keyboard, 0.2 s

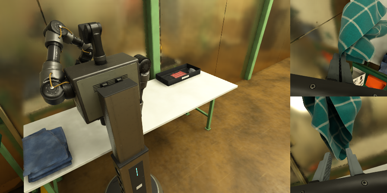R -549 756 1200, -65 -26 72, 67 26 70, 32. L -572 515 1246, -63 71 32, 12 50 -86, 2. Base. Camera 964, -4 54 84, 100 7 0

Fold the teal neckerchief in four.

R> a8 r3 w8 L> x1
